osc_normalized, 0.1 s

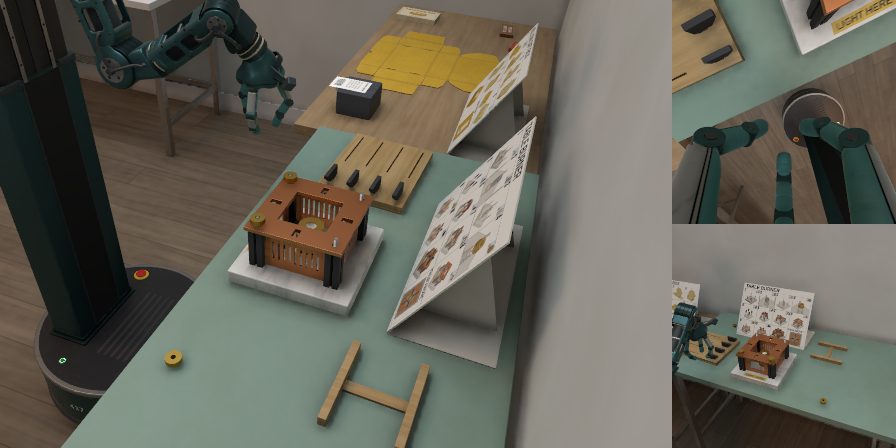R 450 58 174, 0 0 -100, -82 -57 0, 42, tips 0 -29 152, 25 14 153, -25 15 152. Base. Camera 933 -936 768, -23 75 -62, 94 33 5

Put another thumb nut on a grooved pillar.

[0.000, 0.000, 0.000, 0.000, 0.000, 0.000, 0.43, 0.000, 0.000, 0.000, 0.000, 0.000, 0.000, 0.000, 0.000, 0.000, 0.020, 0.000, 0.000]
